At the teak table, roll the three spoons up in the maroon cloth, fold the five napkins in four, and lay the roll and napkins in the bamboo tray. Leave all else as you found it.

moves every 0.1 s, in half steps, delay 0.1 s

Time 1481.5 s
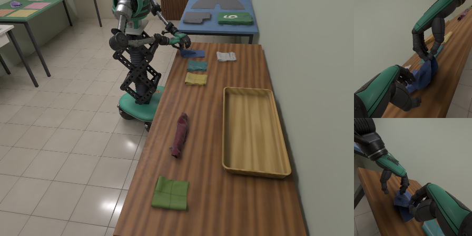C542 R499706691544587522578451539000t515544621i521557624m504557624r488554622l472555609e404655610 L509716713534588465438548562043t515482624i521424625m504424625r487423622l472422610e445672823

R504484503 L512508496499508498500t501495500i500502500m500502500
R504486503499500503500 L512506496499508498500t500499500i500501500m500501500r500501500
R503490501 L507504496499506498500t500496500i500502500m500502500
R502492499498500501500 L506502499t500501500i499500500m501500500
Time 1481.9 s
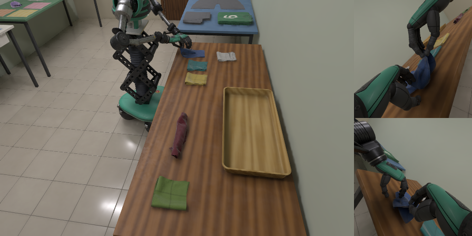C542 R499704691542588521579453539000t515544621i521557624m504557624r488554622l472555609e406654609 L511718712533587463443549565039t515480624i521426625m504426625r487424622l472422610e448672823

R500496500 L502502499498502501500i499500500
Li500499500m500499500
L500500500
hold
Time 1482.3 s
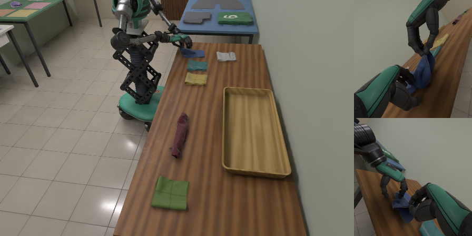C542 R500703691542588521579453539000t515544621i521557624m504557624r488554622l472555609e407653608 L512718712532587462444550566040t515480624i521425625m504425625r487425622l472422610e449671823

hold
R500502500 L502500499499502498500
R500504500 L502500499499504498500
R497508499 L504500500496508497500
R497510499502500499500 L507498501495510498500
R497512499 L509498500494514497500
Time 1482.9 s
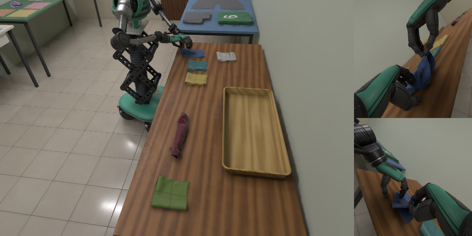C542 R499704691542588521579453539000t515544621i521557624m504557624r488554622l472555609e407654608 L512718712532586460446551567040t515480624i521425625m504425625r487425622l472422610e450671823

R497514499501500497500 L509500500493514495500
R495516498501500497500 L511500499493516495500
R495516498501500497500 L509500500494516497500
R496514497 L509498500494514497500
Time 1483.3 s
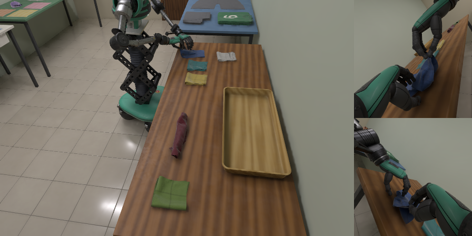C542 R499707691544587521578451539000t515544621i521557624m504557624r488554622l472555609e404655610 L514718712530583453454556569040t515480624i521425625m504425625r487425622l472422610e453669824

R499512498501500497500 L507500501494512497500
R497508499 L506500499496510497500
R498506501 L504500500497506499500
hold
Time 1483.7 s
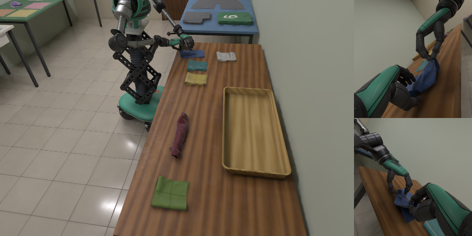C542 R498709691545587522577450539000t515544621i521557624m504557624r488554622l472555609e402657611 L515718711528580447462560571040t515480624i521425625m504425625r487425622l472422610e456667824

hold
hold
L503498496
L508500494
L512500489
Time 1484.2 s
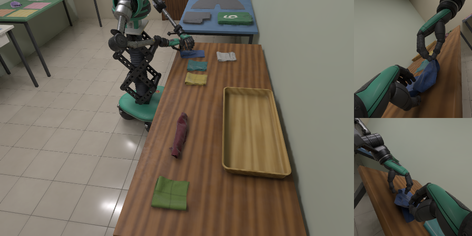C542 R498710691545587522577450539000t515544621i521557624m504557624r488554622l472555609e402657611 L516718711527580447462560571040t515480624i521425625m504425625r487425622l472422610e457667824

L515500485
L512500485
L510500485
L504500487t500501500
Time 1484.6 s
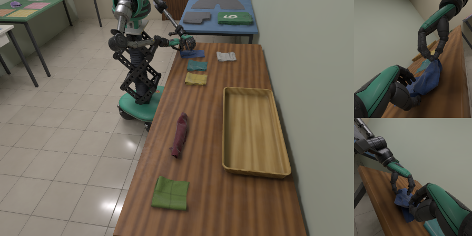C542 R498709691545587522577450539000t515544621i521557624m504557624r488554622l472555609e402657611 L518718709527580447463560571040t515480624i521425625m504425625r487425622l472422610e459667822

L500500487
L498500488
L498500488499500498500
L498500488
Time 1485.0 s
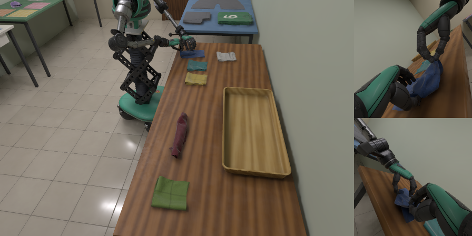C542 R498709691545587522577450539000t515544621i521557624m504557624r488554622l472555609e402657611 L519718706527580447462560571040t515480624i521425625m504425625r487425622l472422610e461668820

L498500488t500502501
L499500489
hold
hold
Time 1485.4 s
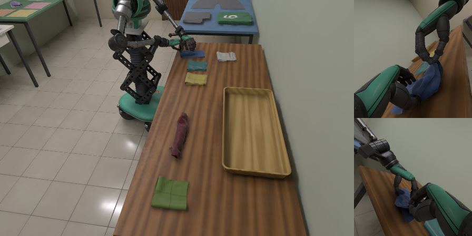C542 R498709691545587522577450539000t515544621i521557624m504557624r488554622l472555609e402657611 L518718704528580446463560571040t515480625i521425625m504425625r487425622l472422610e461669818

hold
L502502499
L506502499
L509500500
L512500501t500502500
L510500502
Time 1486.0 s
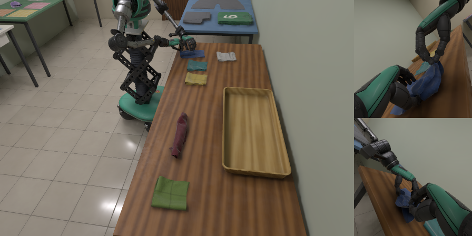C542 R498709691545587522577450539000t515544621i521557624m504557624r488554622l472555609e402657611 L519718703528580446463560571040t516480625i521425625m504425625r487425622l472422610e461669818

L509500500
L505500497
L503500494
L500500491t499502499
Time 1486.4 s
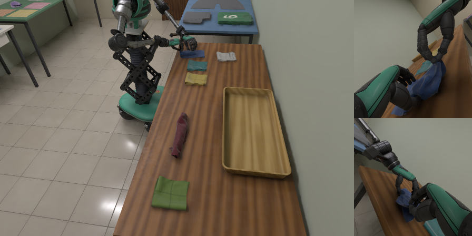C542 R498709691545587522577450539000t515544621i521557624m504557624r488554622l472555609e402657611 L521718703528580446463560571041t516481625i521425625m504425625r487425622l472422610e463669818

L501500488
L500500487
L500498487
L499498489
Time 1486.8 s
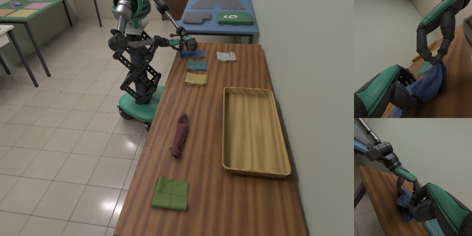C542 R498709691545587522577450539000t515544621i521557624m504557624r488554622l472555609e402657611 L521718701528580446463560571042t515482624i521425625m504425625r487425622l472422610e463669816

L500498491t500499501
L499496494
L498494496
L495490498t500499500
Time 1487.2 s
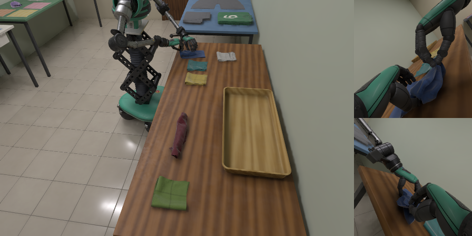C542 R498709691545587522577450539000t515544621i521557624m504557624r488554622l472555609e402657611 L521717699528580446463560571042t515482624i521425625m504425625r487425622l472422610e464670815

L495488498
L496486500
L496488500
L496490500
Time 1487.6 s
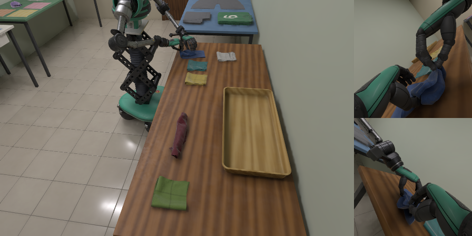C542 R498709691545587522577450539000t515544621i521557624m504557624r488554622l472555609e402657611 L520715699528580446463560571041t515481624i521425625m504425625r487425622l472422610e464669816

hold
L498496501
hold
hold
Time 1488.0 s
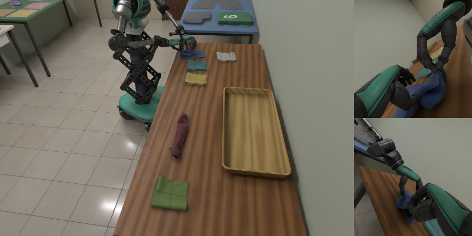C542 R498709691545587522577450539000t515544621i521557624m504557624r488554622l472555609e402657611 L519714699528580446463560571041t515481624i521425625m504425625r487425622l472422610e464668816

hold
L499500503
L497498508
L496498513503498501500
L492498520
